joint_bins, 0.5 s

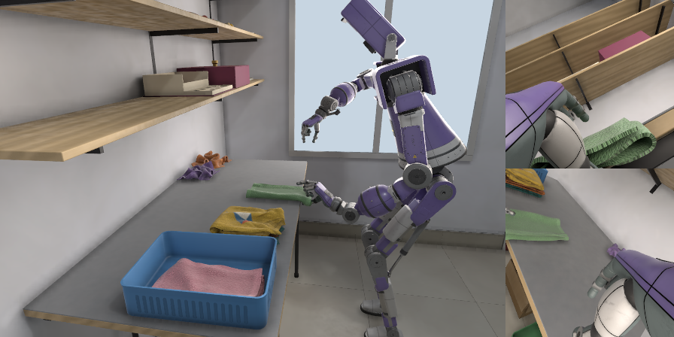R joints 107 86 -111 130 54 -27 24, 402 -236 157, 11 8 -99, 80 58 14, 28, tips 15 17 124, 15 76 125, 6 43 74, -10 40 67. L joints 5 10 -13 74 4 56 2, 409 130 11, 93 -24 -28, -28 7 -96, 51, tips 15 -2 125, 15 -92 126, 6 -43 74, -11 -40 66. Torso joints 453. Base. Camera 320 1450 569, 21 -92 -32, -98 -21 -3

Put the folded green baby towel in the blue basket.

128 128 128 128 128 128 128 75 128 128 128 128 128 128 128 128 128 128 128 128 116 132 130 158 130 96 127 108 128 125 128 128 131 128 128 127 129 129 128 128 128 128 128 128
